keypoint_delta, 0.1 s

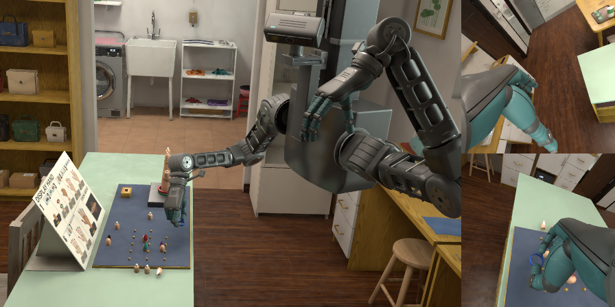R -121 882 1581, 16 99 2, -30 7 -95, 11, tips 18 28 107, 18 64 108, 6 44 66, -10 41 58. L 226 308 985, 0 100 0, 90 0 45, 96, tips 15 12 123, 21 -106 124, 4 -106 125, -13 -107 122. Base. Camera 980, 2 35 94, 100 -7 0

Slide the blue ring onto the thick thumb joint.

R487467544494500502497500525t500503498i501495498m500501499r500500500 L500500500 B500500500
